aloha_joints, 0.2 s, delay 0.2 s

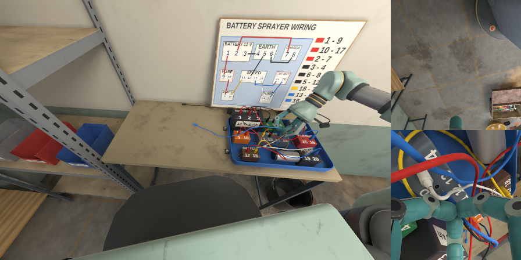R joints 89 79 -96 87 -92 107 47, 387 -438 88, -15 51 -85, -22 82 53, 1, tips 0 -8 130, 8 4 133, -9 3 133. L joints 167 79 -116 129 -121 165 -107, 220 382 326, 0 0 -100, 0 -100 0, 142, tips 0 82 147, 71 -41 147, -71 -41 147. Torso joints 350. Base. Head -10 50. Camera 99 -14 530, 63 -11 -77, -17 -99 0
[2.910, 1.385, -2.029, 2.252, -2.112, 2.882, -1.871, 1.00, 0.000, 0.082, 0.147, 0.071, -0.041, 0.147, -0.071, -0.041, 0.147, 1.561, 1.374, -1.672, 1.522, -1.612, 1.873, 0.821, 0.01, 0.000, -0.008, 0.130, 0.008, 0.004, 0.133, -0.009, 0.003, 0.133, 0.350, 0.000, 0.000, 0.000, -0.173, 0.874]

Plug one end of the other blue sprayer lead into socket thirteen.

[2.910, 1.385, -2.029, 2.253, -2.112, 2.881, -1.871, 1.00, 0.000, 0.082, 0.147, 0.071, -0.041, 0.147, -0.071, -0.041, 0.147, 1.562, 1.374, -1.672, 1.524, -1.614, 1.872, 0.824, 0.00, 0.000, -0.007, 0.131, 0.002, 0.001, 0.128, -0.002, 0.002, 0.128, 0.350, 0.000, 0.000, 0.000, -0.173, 0.874]
